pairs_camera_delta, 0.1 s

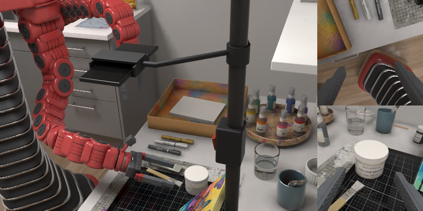R 36 215 1161, 95 28 13, -3 51 -86, 80. L -92 -50 1368, 7 86 51, -56 46 -69, 80. Camera 849, -7 -86 -51

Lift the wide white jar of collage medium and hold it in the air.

R: position x=+0 y=+7 z=+4 | L: position x=+0 y=+1 z=+0 rotation rx=+0.1 ry=-0.1 rz=+0.1
